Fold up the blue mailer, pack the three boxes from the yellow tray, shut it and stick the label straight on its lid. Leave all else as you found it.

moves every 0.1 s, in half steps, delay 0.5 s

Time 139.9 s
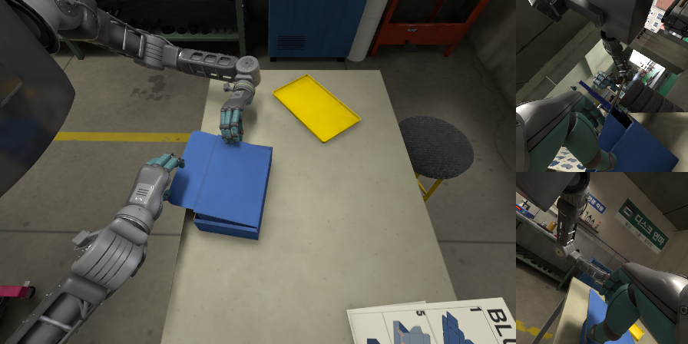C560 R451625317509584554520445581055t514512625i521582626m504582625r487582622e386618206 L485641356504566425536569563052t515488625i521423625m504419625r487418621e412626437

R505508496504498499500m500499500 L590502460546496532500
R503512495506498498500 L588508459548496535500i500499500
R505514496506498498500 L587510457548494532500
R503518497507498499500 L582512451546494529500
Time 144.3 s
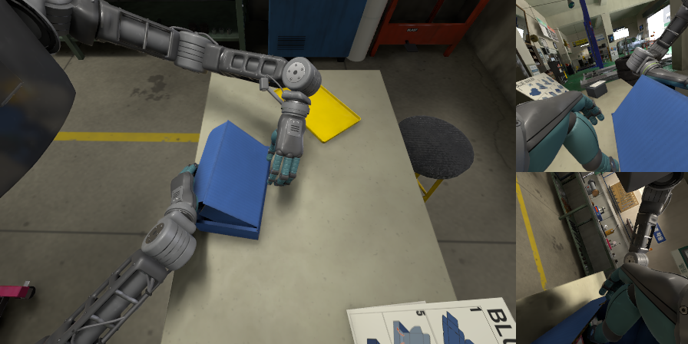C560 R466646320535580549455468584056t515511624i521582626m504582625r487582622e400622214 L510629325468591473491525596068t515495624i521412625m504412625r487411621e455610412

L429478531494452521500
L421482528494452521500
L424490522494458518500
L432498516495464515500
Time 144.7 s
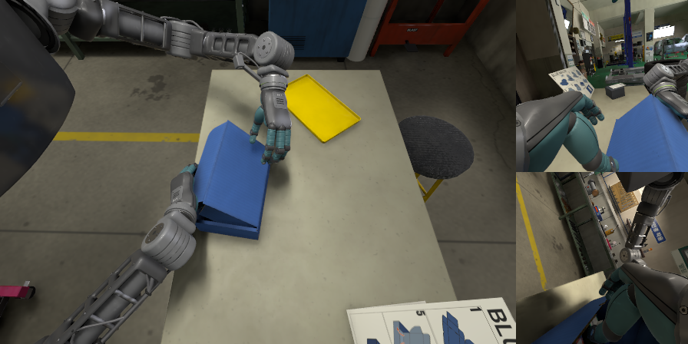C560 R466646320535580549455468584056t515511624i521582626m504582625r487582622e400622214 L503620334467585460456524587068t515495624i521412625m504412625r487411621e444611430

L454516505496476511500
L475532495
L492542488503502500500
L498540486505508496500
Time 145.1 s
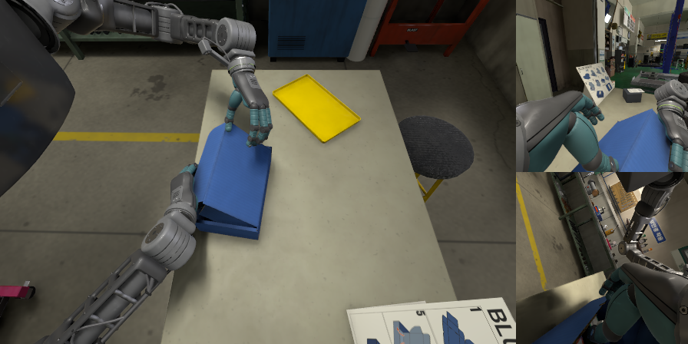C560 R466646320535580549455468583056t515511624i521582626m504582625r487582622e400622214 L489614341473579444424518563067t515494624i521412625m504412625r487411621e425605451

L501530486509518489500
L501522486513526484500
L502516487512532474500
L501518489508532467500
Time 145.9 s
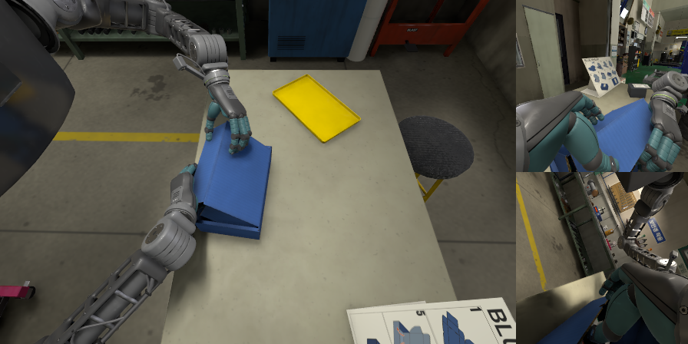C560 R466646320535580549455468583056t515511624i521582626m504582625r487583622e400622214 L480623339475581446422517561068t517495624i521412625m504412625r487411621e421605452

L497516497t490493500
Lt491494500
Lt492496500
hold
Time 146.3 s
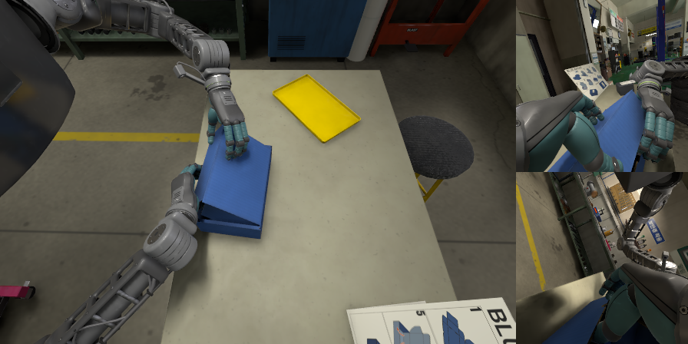C560 R466647321534579550455467583055t515511624i521582626m504582625r487583622e400622214 L480626337487587453442531575072t520499624i521412625m504412625r487411621e421607451

Lt493499500
L501502502500500497500t494500500
L501504502i499502500
L498510501t494501500i499503500
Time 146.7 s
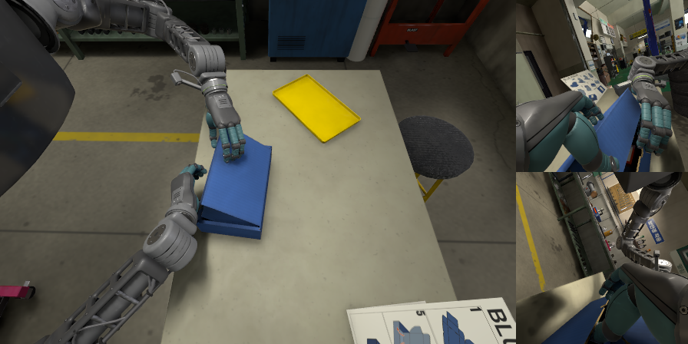C560 R466646320534579551455467583055t516512624i521582626m504582625r487583622e400622214 L479628337493588454446536576067t516494624i521410625m504412625r487411621e420607452

L494514502
L490518503t495502500
Rt499499500 L488522505
L488524505t498503499
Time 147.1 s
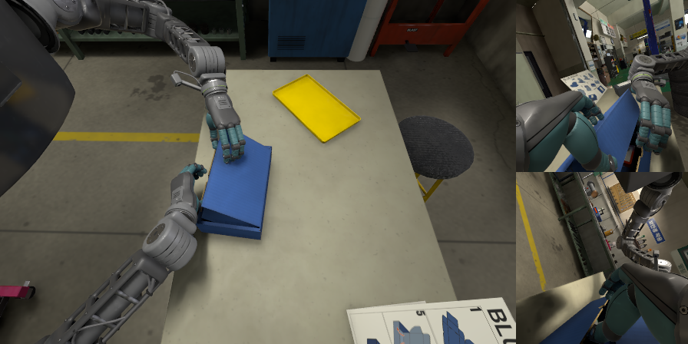C560 R466646320534580550455467583055t515512624i521582626m504582625r487583622e400622214 L479628337493588454446536576066t514492625i521410625m504412625r487411621e420607452

L487528503501498502500t502502500r500505500
Rt497499500 L484528500501496502500t505495500i500507501m500503500
Rt496499500 L484526500501494502500
L487522500501494502500r500502500
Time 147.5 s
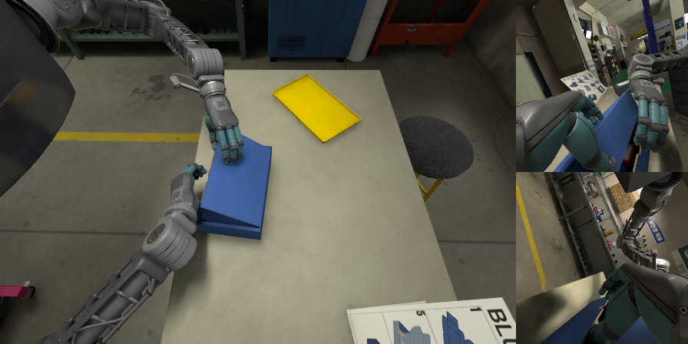C560 R466646320534580550455467583054t517513625i521582626m504582625r487583622e400622214 L478630337494588453447537576066t511492625i520410625m504411625r487411621e418607453

Rt496499499 L491514502t501504500i500501500m500501501r500495500
Rt495498499 Lr500495500
hold
hold
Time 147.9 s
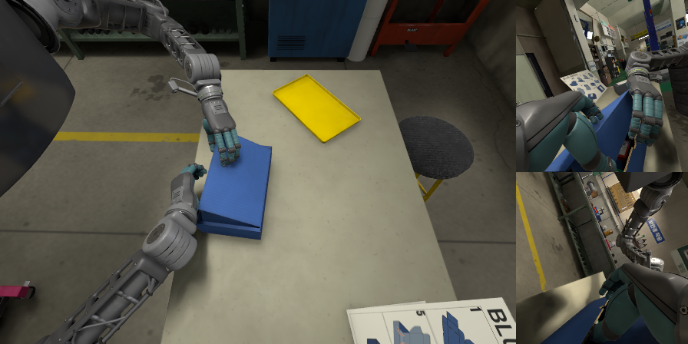C560 R466646320534580550455467583055t517512625i521582626m504582625r487583622e400622214 L476634337496588453446538575068t512494625i521410625m504410625r487415621e416607453

Rt495498500 Lm500503500
R502496499 L497506500503498503500i501503500
R499488498499498498500 L497508500m500504500
R495478497499496498500 L494512500501496502500
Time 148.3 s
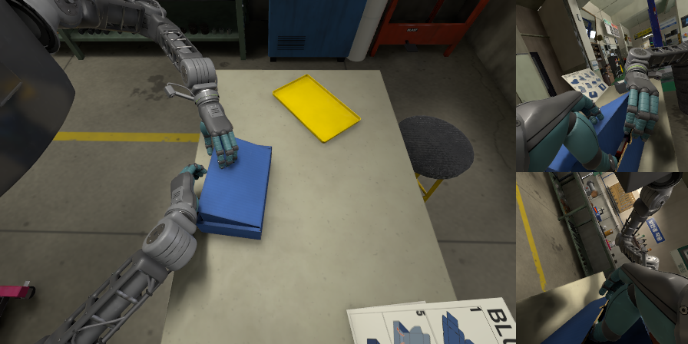C560 R466646320534580550455467583055t516512624i521582626m504582625r487583622e400622214 L475636337497588452444538573068t515494625i521410625m504410625r487412621e414607454

R489468493499494498500 L493516501501496502500i500503500
R481464487500494500500 L490520501501494502500i500503500m500504500
R468468475500494500500t495499499 L488526502503494503500m500505500
R456472461498498501500 L486532502503494503500m500506500
R459476448500502506500 L486538502501494502500i499502500
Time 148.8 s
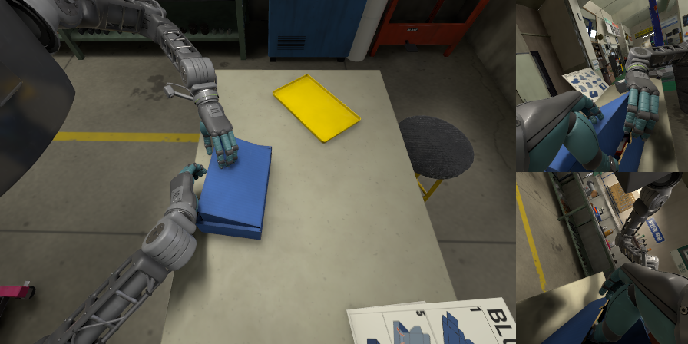C560 R465646320534580550455467583055t515512624i521582626m504582625r487583622e400622214 L474636337497588453443537573069t515495625i521411625m504410625r487411621e413607454

R468476441500506513500t502500500 L487538500i499499500m500507500
R481476435501510517500t504501501 L491534502m500508500
R486474431501512520500 L494528502503498503500i500498500
R490474430500514521500 L494522502
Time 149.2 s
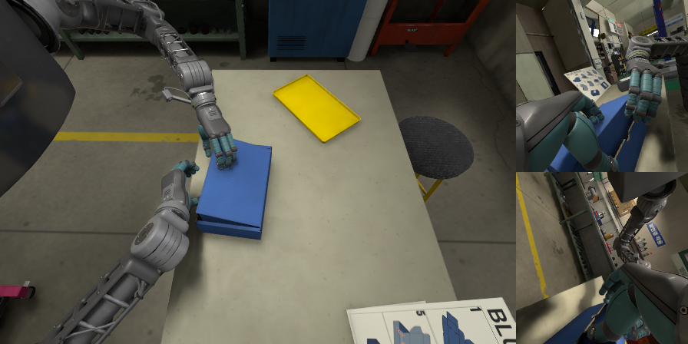C560 R461639318533580551452467582054t515513624i521582626m504582625r487583622e399619211 L473639337499588453440538571069t515495625i522412625m504409625r487411621e411608454

R490474433501512520500t501500500 L496512501m499507500
R493478443501510517500e470448465 L497496503
R492484457500508513500 L500480503r500502500
R496490477 L502460509501502502500r500501500
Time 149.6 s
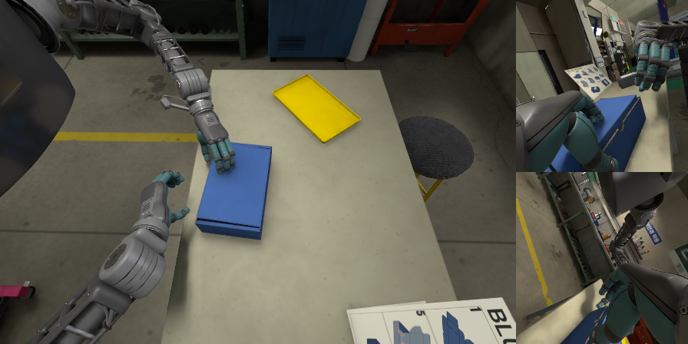C560 R455634305528582550460463584055t514511624i521582626m504582625r487583622e388609199 L472645337501588453439538569068t515495625i521412625m505411625r488410621e407610453

R499498493500502503500 L510450515502508499500m500497500
L525458523506522495500m500495500
L540474526509534489500m500495500
L553486528511542485500
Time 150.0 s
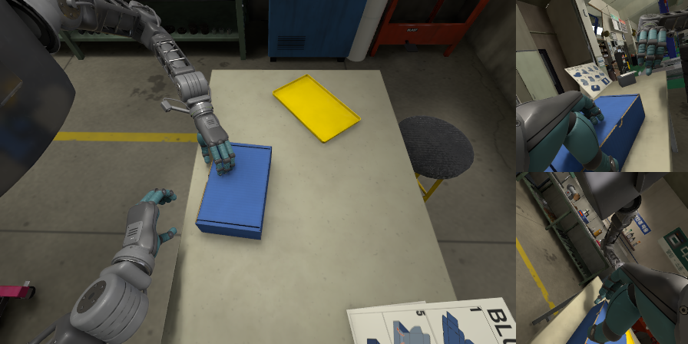C560 R452629292522585548471458586055t515512624i521582626m504582625r487583622e382599193 L471646338500588453438537569066t515495625i521412625m504415626r487411621e407610453

L555490527513544484500
L553490528513546484500
L552490527513548484500
L553492528513548484500
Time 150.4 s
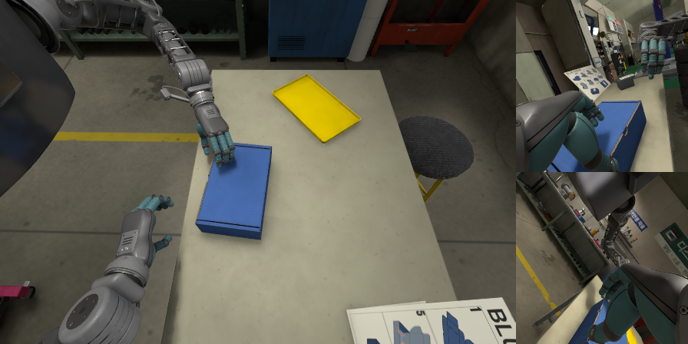C560 R452629290521585548474458587055t515512624i521582626m504582625r487583622e381598192 L474638341498590456446536576067t515495625i521412625m504414625r488411621e415602457

L549492527513546484500
L542494525510538487500
L531496518508530491500
L516498510506516495500
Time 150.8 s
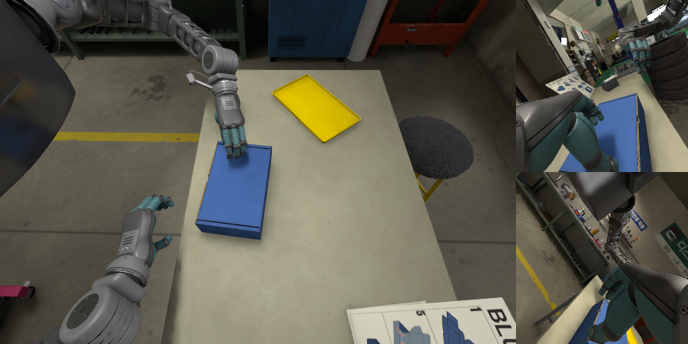C560 R452629290521585548474458587055t515512624i521582626m504582625r487583622e381598192 L483636346496593463472534590067t515495625i521412625m504412625r488411621e422603454

L505498503503506497500
hold
L500500500
Rt500501500i500499500m500499500r500499500 Li500502500m500501500r500501500
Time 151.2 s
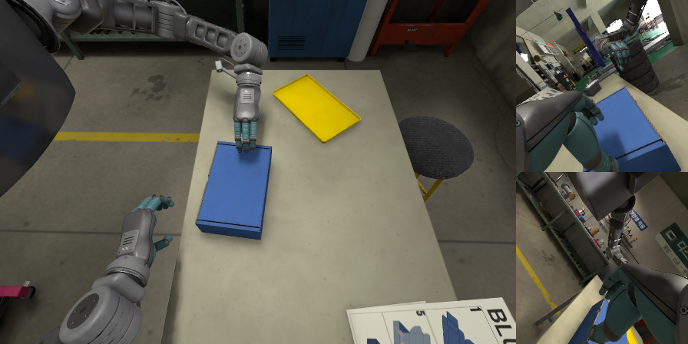C560 R452628290521585548474458587055t515512624i521582626m504582625r487583622e381598192 L494634352496596472507528596067t515495625i521412625m504412625r488411621e434606445

R504500489501502502500t500512500i500488500m500488500r500488500 Lt500489500i500513500m500512500r500512500
R508502472504508502500
R515506443508516501500t500501500i500499500m500499500r500494500 L500500500t500490500i500512500m500512500r500512500
R521510414513522500500t501512498i500494499m500497499r500496500 L502502499500502500500t500491500i500512500m500513500r500512500
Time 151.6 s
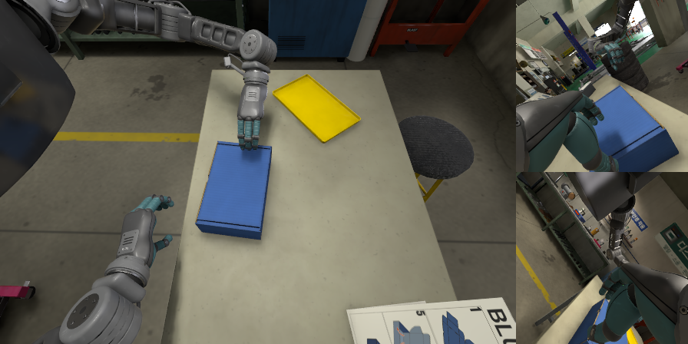C560 R452629290521585548474458587055t515512624i521582626m504582625r487583622e381598192 L495634353496597474512526596067t515495625i521412625m504412625r488411621e435606444

R527512390517528501500t500503500i500497500m500497500 Lt500491500i500511500m500512500r500512500
R533514378518532503500t501515497i500489498m500493499 L502500499t500490500i500505500m500506500r500505500
R536514372518534503500t502526491i500482495m500489497 Lt500497500r500504500
R537514374520534502500t500497501i500501500m500499500e457494502 Lt501489497i500508498m501505498
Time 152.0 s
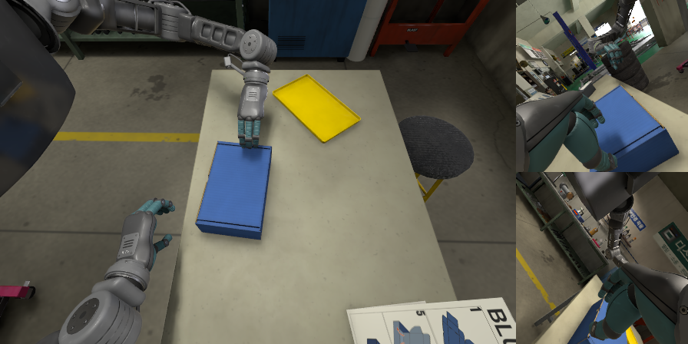C560 R453629288521585549476456587038t515520625i521573626m504573626r487574622e380597191 L496634353496597474512526596050t515487625i521422625m504421626r488420621e435606444

R536514372520534502500t499489503m500503501e445562525 Lt500496500i500503500m500502500
R533514369520534502500e444608545 Lt501487497i500506499m500504499
R532514368520534502500e459618556 Lt500502501i500497501m500499501
R535516368520534502500e482610560 Lt500502500m500499500
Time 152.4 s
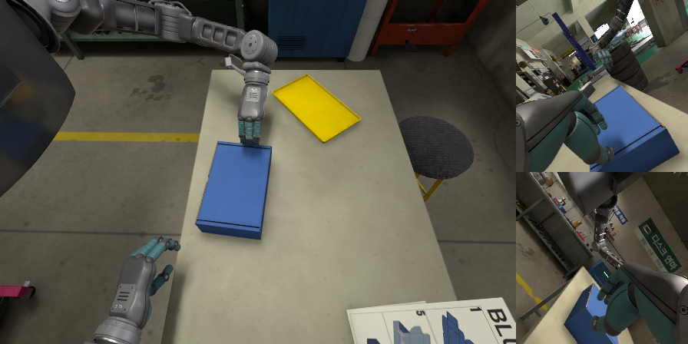C560 R458631267530580553492447584027t515527624i521568625m504570625r487570622e369585187 L496634352496596474513526596027t515477625i521434625m504434626r488433622e435606444

R535516368520536504500e503588550 Lt499505501
R534516371520536504500e520566538 Li500499500
R534516371520534504500
R534514371520534502500e544540523
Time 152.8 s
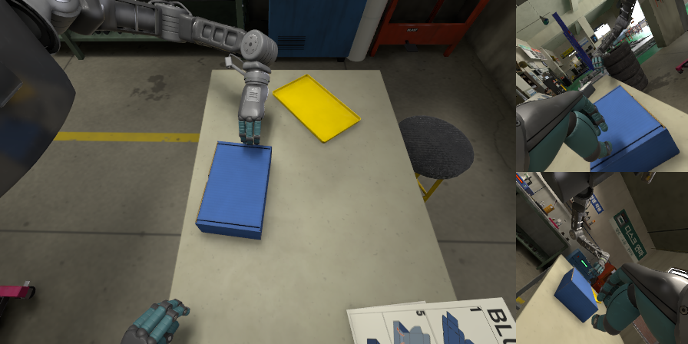C560 R465633238543572555514435575028t515526624i521568625m504569625r487570622e358598194 L496634353496597474513526596013t516466623i521438625m504437625r488435622e435606444

R537514371520534502500e551532517
R536516375520534502500e556520507
R537524392517530501500e559508502
R537532416517526499500e565508505
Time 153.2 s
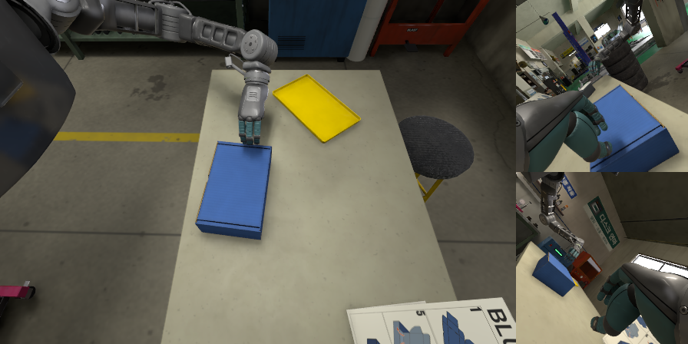C560 R471636215553566553530427561030t515525624i521569625m504570625r487570622e358610201 L496634353496597474513526596019t515471624i521435625m504436625r488435622e435606444

R534540450513518497500
R527540479509510495500
R517528496
hold
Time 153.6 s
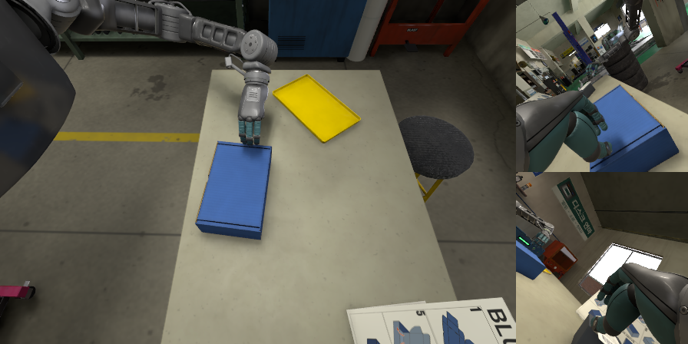C560 R478639189564559548543420542030t515525624i521569625m504570625r487570622e368616203 L496634353496597474513526596020t515471624i521436625m504436625r488435622e435606444

hold
hold
hold
R511502507t500506500i500496500m500495500r500494500
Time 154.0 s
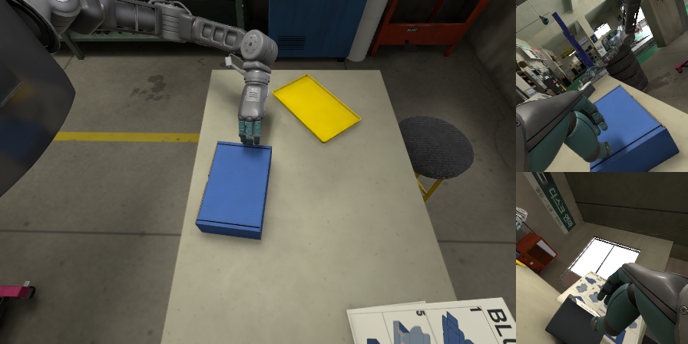C560 R484647177572553545545415528030t515525624i521569625m504570625r487570622e381618205 L496634353496597474513526596020t515471624i521436625m504436625r488435622e435606444

R520504512
R531506518500498500500t500506500i500496500m500495500r500494500
R535504523t500505500i500496500m500495500r500494499
R534502521t500505500i500496500m500495500r500494500
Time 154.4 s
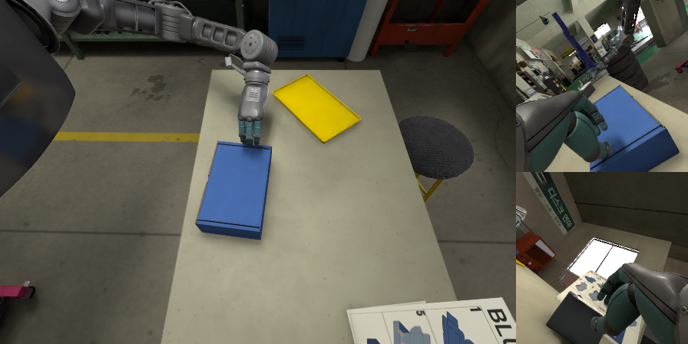C560 R485648177572553545545415528030t515525624i521569625m504570625r487570622e382618205 L496634353496597474513526596020t515471624i521436625m504436625r488435622e435606444

R527500516t500505500i500496500m500495500r500494500
R515500511t500505500i500496500m500495500r500495500
Rt500505500i500496500m500495500r500494500
Rt500505500i500496500m500495500r500494500
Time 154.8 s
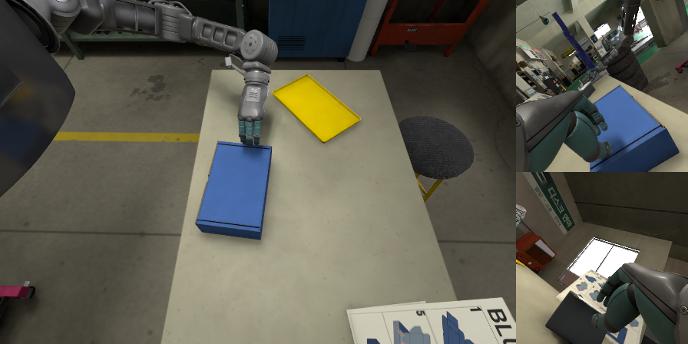C560 R489648179572553545545415528019t515531625i521565625m504564625r487563622e386619206 L496634353496597474513526596020t515471624i521436625m504436625r488435622e435606444

Rt500505500i500495500m500495500
Rt500505500i500495500m500495500
R502500499t500503499i500495500m500500499r500499499
Rt500503499i500497500m500498499r500498499
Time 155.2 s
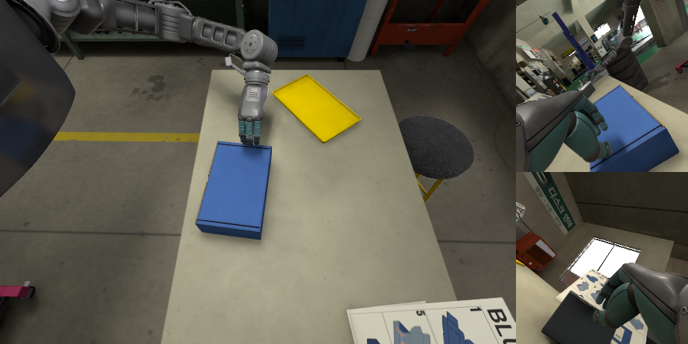C560 R494648182572553545545415529009t515536625i521560625m504559625r487557622e388619207 L496634353496597474513526596020t515471624i521436625m504436625r488435622e435606444

Rt501509497i500497498m500497498
Rt501514495i500495497m500495498 L500500500
Rt501517494i499493497m500494498r501497499
Rt501515494i499492497
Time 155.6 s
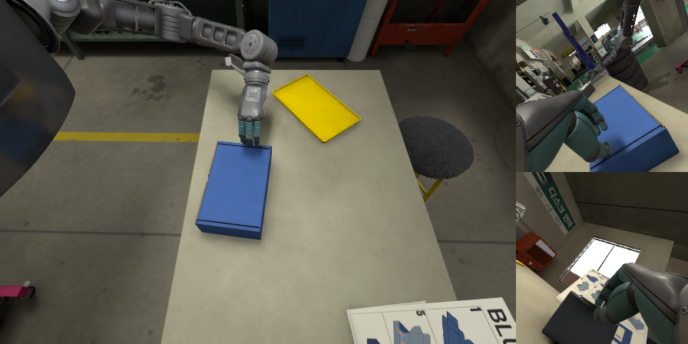C560 R494648182572553545545415529001t515539625i521555626m504554626r487552622e388619207 L496634353496597474513526596020t515471624i521436625m504436625r488435622e435606444

Rt501514495m501494497r501496498
hold
hold
R500494500
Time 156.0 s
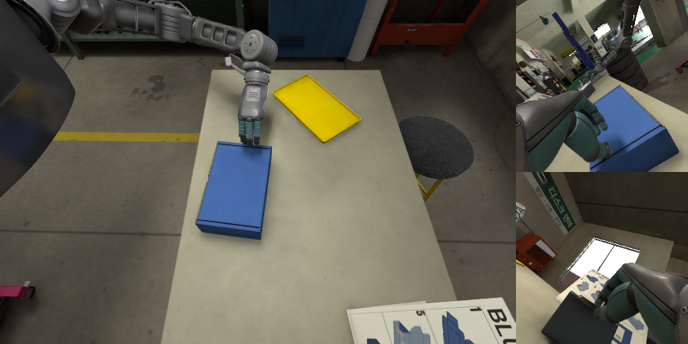C560 R494648182572553545545415529000t515541624i521555625m504554626r487552622e388619207 L496634353496597474513526596020t515471624i521436625m504436625r488435622e435606444

R501482502
R504462505
R507446505
R508430506500500503500r500499500e473486481
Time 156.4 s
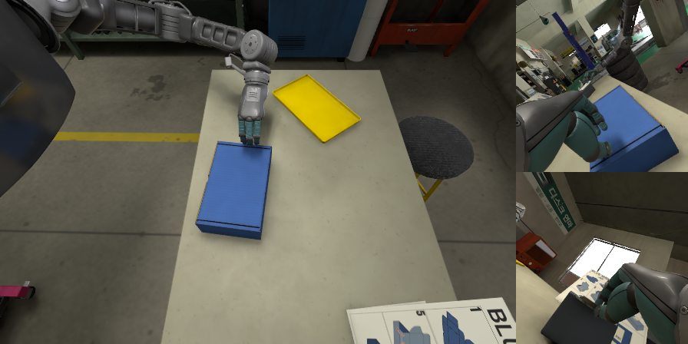C560 R494648182572553545544415529000t515542624i521554625m504554625r487552622e388619207 L496634353496597474513526596020t515471624i521436625m504436625r488435622e435606444

R508422509498500504500e469478476
R505420522497502505500e458478475
R501426541495504507500
R495448580497510508500
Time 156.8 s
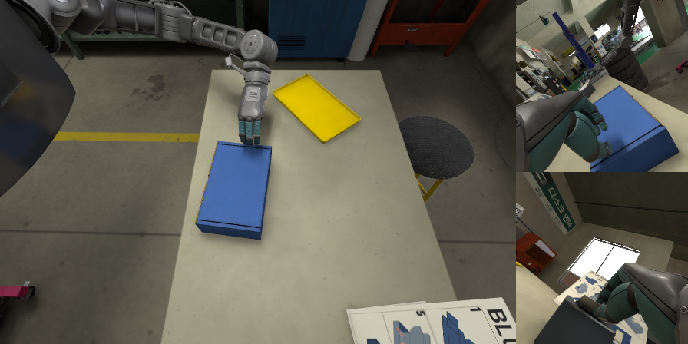C560 R495642183572553545545415529000t515543624i521554625m504554625r488549620e385619206 L496634353496597474513526596020t515471624i521436625m504436625r488435622e435606444

R492468617498514507500
R488486644500518503500e416514522
R488488652500520500500e423504518
R488490652500520500500e436488505
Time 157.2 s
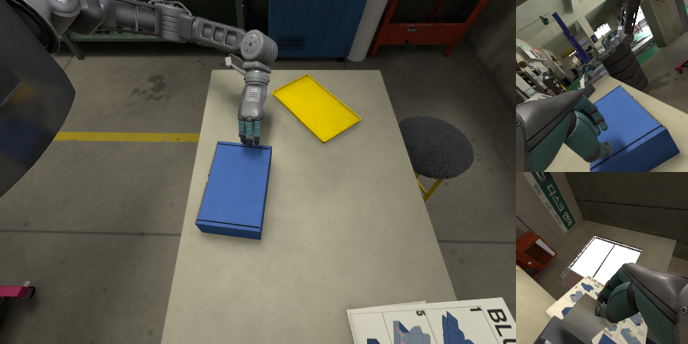C560 R496627186570557543549418530000t515543624i521554625m504554625r488549621e377615202 L496634353496597474513526596020t515471624i521436625m504436625r488435622e435606444

R488490652500520500500e458464481
R491490652501520502500
R491488650501520502500e534396426
R489490635500518500500e565410437
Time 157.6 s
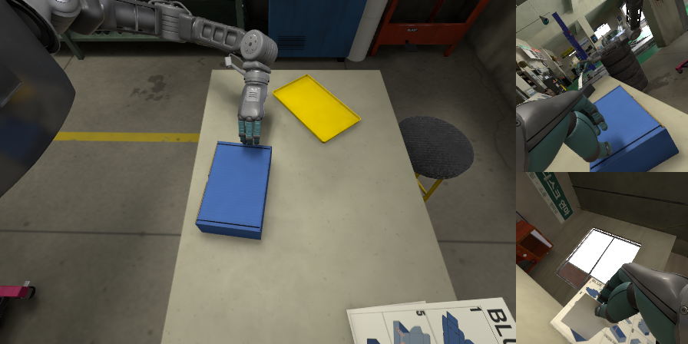C560 R495622207572560535555420526000t515543624i521554625m504554625r488549621e365616204 L496634353496597474513526596020t515471624i521436625m504436625r488435622e435606444

R488498618498520501500e570466472
R489502617501520502500e564536511
R488506631500520503500t501511496i500491497e563598552
R488508647500520503500
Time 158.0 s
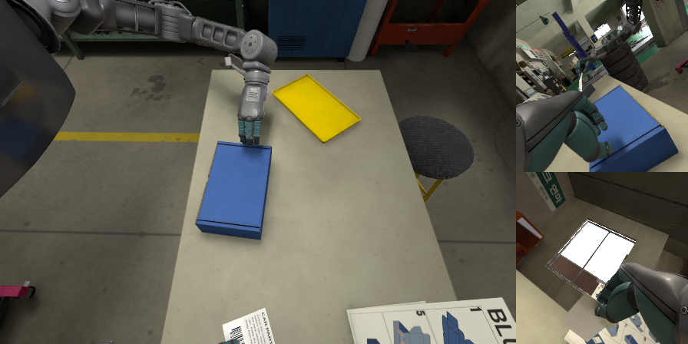C560 R493620241576561523559421517000t515543624i521554625m504554625r488549621e358602196 L496634353496597474513526596020t515471624i521436625m504436625r488435622e435606444

R488510652498520504500
R491508652500520503500
R491508650500520503500
R491508650500520503500
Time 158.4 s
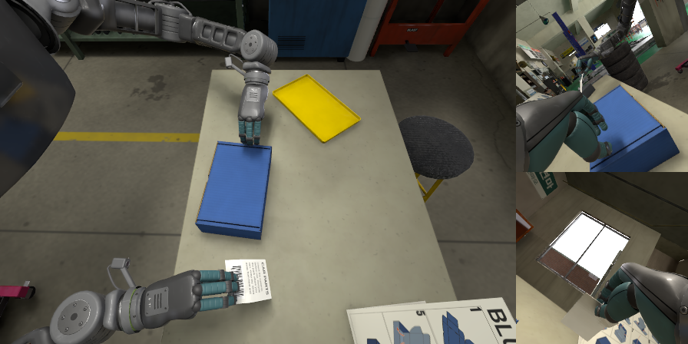C560 R491619266578561512561421509000t515543624i521554625m504554625r488549621e371606196 L496634352496597474513526596020t515471624i521436625m504436625r488435622e435606444

R490508648500520503500
R491506631500518503500
R493502600498514501500
R495500562500508500500
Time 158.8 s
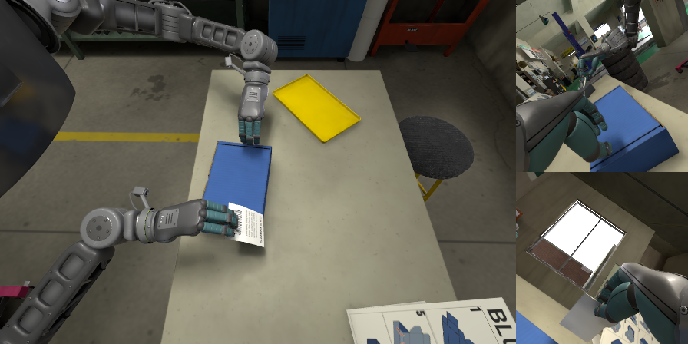C560 R490620296578563501563422500000t515543624i522554625m504554625r488549621e384632222 L496634353496597474513526596020t515471624i521436625m504436625r488435622e435606444

R496502527
R500502506
hold
R502500499500500500500
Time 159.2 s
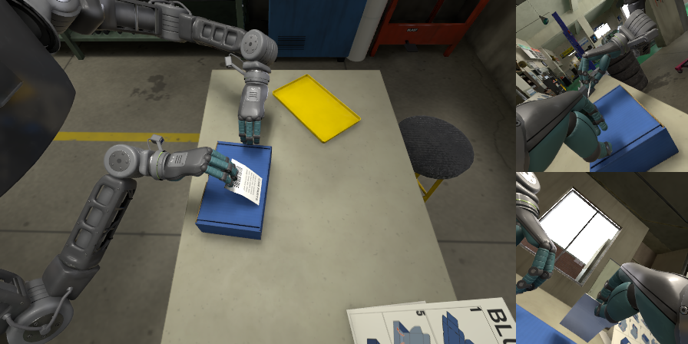C560 R488621322576564491564423493000t515543624i522554625m504554625r488549621e392642252 L496634353496597474513526596020t515471624i521436625m504436625r488435622e435606444

R500500500
R498510501
R500522503500498500500
R491532505499496498500
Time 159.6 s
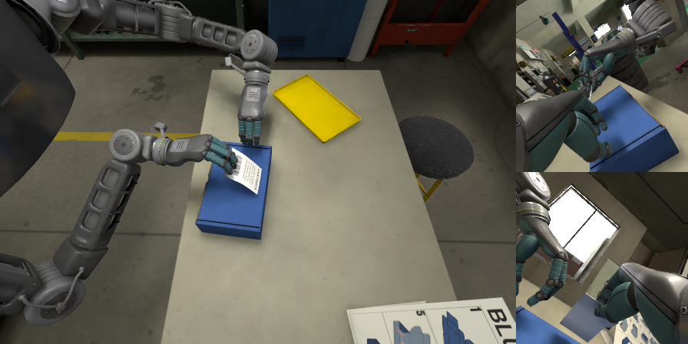C560 R488621325576564490564423492000t515543624i522554625m504554625r488549621e393643256 L496634353496597474513526596020t515471624i521436625m504436625r488435622e435606444

R480536504499496496500 L500500497
R471538503500498494500 L497502484504496502500
R470540502500500494500 L496504464508490503500
R471542503500500494500 L492506438515482505500
R476544502498500494500 L492508417519478507500
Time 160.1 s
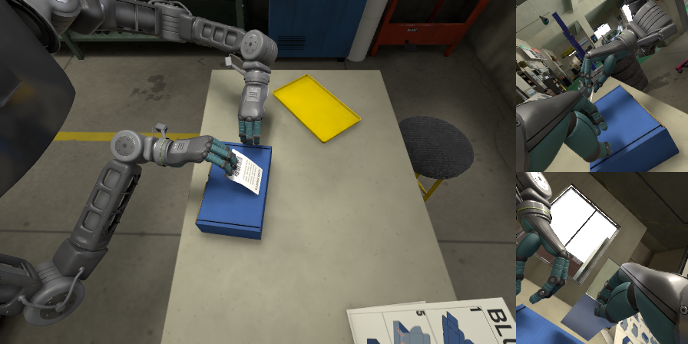C560 R488624326576564491563423492000t515543624i522554625m504554625r488549621e392643255 L496634353496597474513526596020t515471624i521436625m504436625r488435622e435606444

R480542501499500496500 L491510406521476509500
R484538500499500496500i499491496m500495498 L491510406521476509500
R487532500 L490516424516480507500
R491526502500500497500 L493522446512486505500
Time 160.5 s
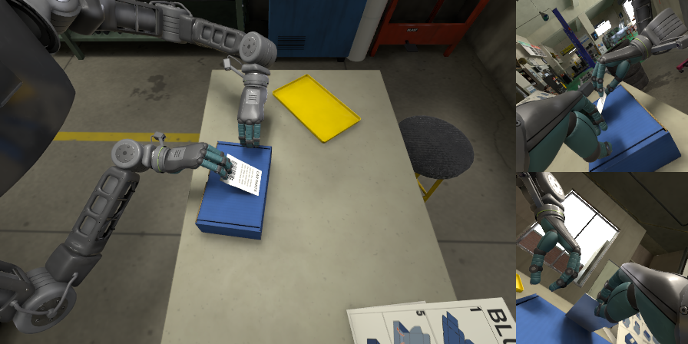C560 R482631327579561491561421493000t515543624i522554625m504554625r488549621e387643252 L495635348496597478508523597020t515471624i521436625m504436625r488435622e438607441

R494514502 L494530468
L494532481503498500500
R500502500 L497528490
Rr501497499 L496520493
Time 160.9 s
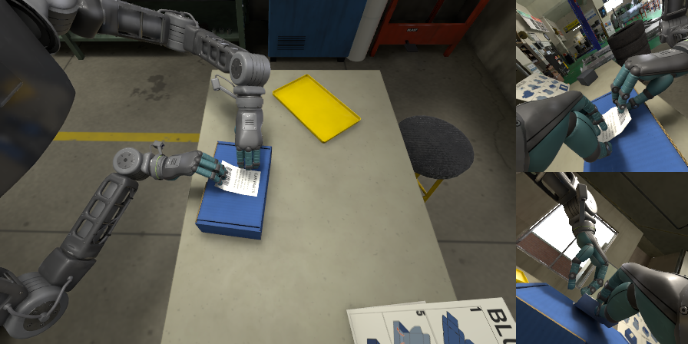C560 R478639327581558491558419494000t515543624i522554625m504554625r488549621e384643250 L493637331493599492491508599020t515471624i521436625m504436625r488435622e446609430

L496516495
hold
Lt500493499i500502500m500501500
L496512498498500501500t501488498i500505499m500502500
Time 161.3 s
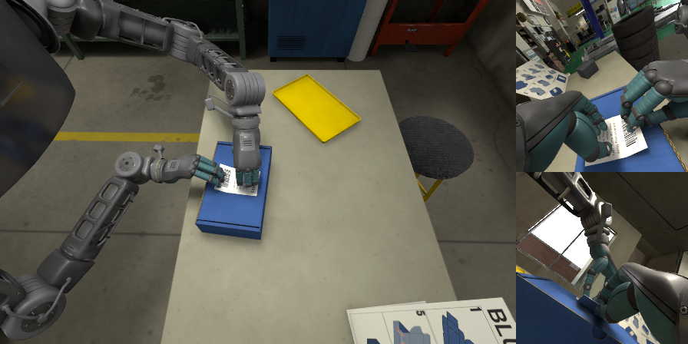C560 R478642327582557491557418494000t515542624i522553625m504553625r487551622e383643250 L492643325492600496487503599020t515471624i521436625m504436625r488435622e447611426

Lt501484496i500507498m500503499
R497496500t500507497i499496498m500498499r500497499 Lt501488497
R497494500t500501500i500499500m500499500r500499500 L497508503t500497499i500501500m500500501
R498492501t500498500i500502500m500502500r500502500 L495506504t499511503i500494502m500495503
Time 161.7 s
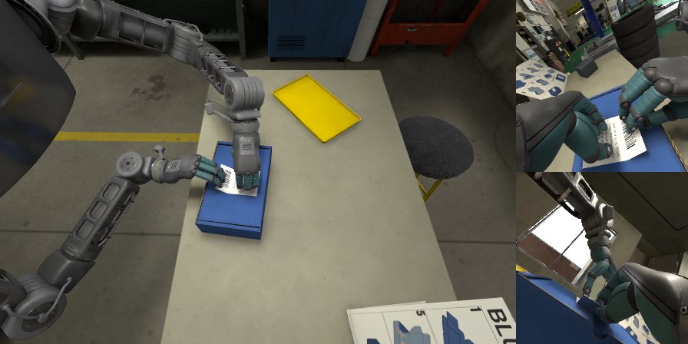C560 R478642327581557491557418494000t515542625i522553625m504553625r488551622e383643250 L492643324492600496487503599022t515473624i521436625m504437625r488435622e447611425

R497492500t500497500i501505500m500505500r500505500
R500490500t500491499i500510500m500510500r500510500 Lm500494503
R500488500t500489499i500509501m500510500r500508499 Lt499507502m500494503
R500486500t499490498i499507501r500509500 Lt499508502m500493503
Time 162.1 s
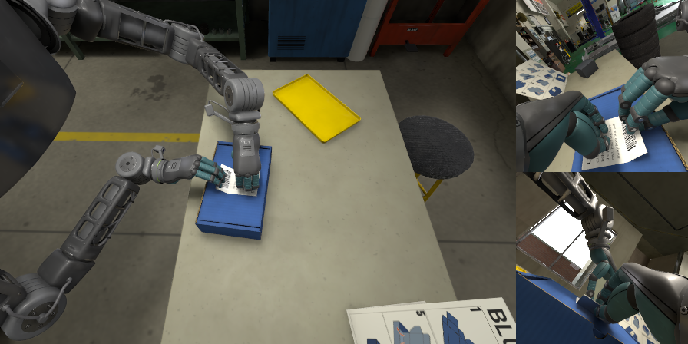C560 R478642327581557491557418494000t516541625i521552625m504553625r488551622e383643250 L492644323492600495487504599004t516460621i521442623m504440623r488436621e447612425

R498484501 Lt499508502m500493503
R497478500 Lt499508502m500492503
R496468501t499502499r500501500 Lt499508502
R487460500500500503500t499505499 Lt499508501
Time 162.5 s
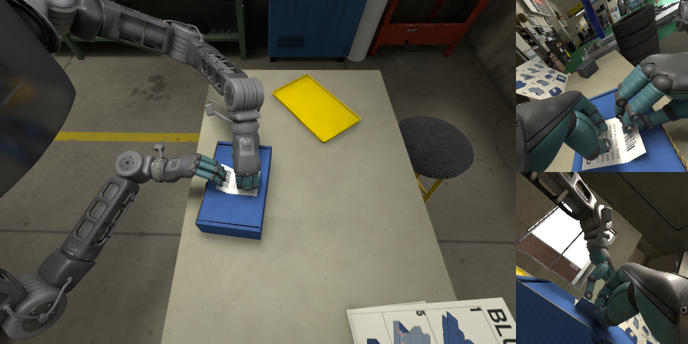C560 R479640327581557491557418494012t516533625i522559625m504559625r488558622e384643250 L492643324492600495487504599013t515466623i521436625m504439624r488435622e447612425

R473454499500500506500t499508499 L498510504m500494502
R454458486502502512500t499509498 L495508504t498507500m500499500
R437470469503504521500t499508499e461500486 L490498503t498505501m500501500
R438482445502504524500t499507499e456496464 L477490504t499502500m500501500
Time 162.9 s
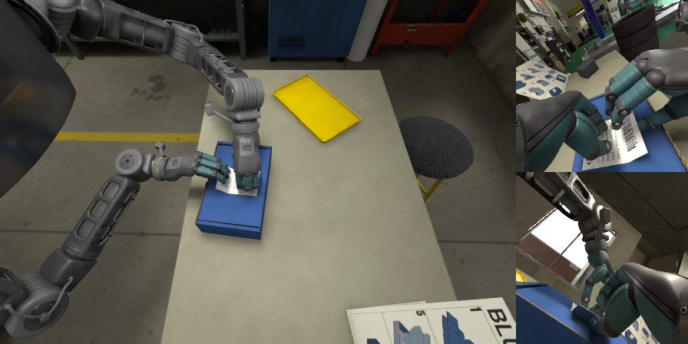C560 R480638327582557491557418494027t516523624i521564626m504564625r488565622e384643251 L492643324492600495487504599016t515468624i521436625m504437625r488435622e447612425

R460488416503502521500t499506499 L457486505t498499500m500503499
R490496393500500516500 L444490505t500495500m500503499
R512494385500500513500t500501500 L444500505
R523496386501500510500t500500501 L457514505t501496500
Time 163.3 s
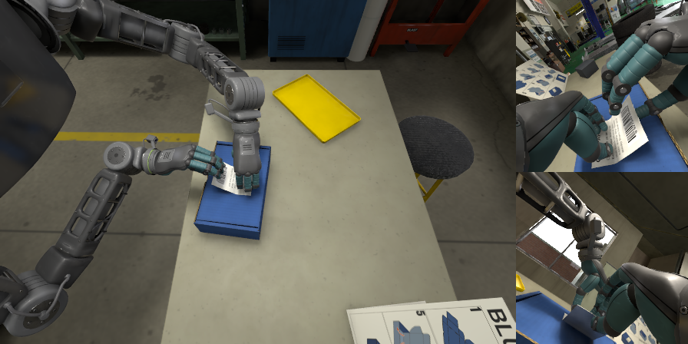C560 R476630326580560491559420493024t515525624i521564626m504564625r488565622e382644251 L492643324492600495487504599024t515474625i521436625m504432626r488435622e447612425

R530494388501500507500t500499501 L474520504
R532496396501502507500t500498501 L488516502
R526496423 L497504500
Rt501498501 Lt500500499
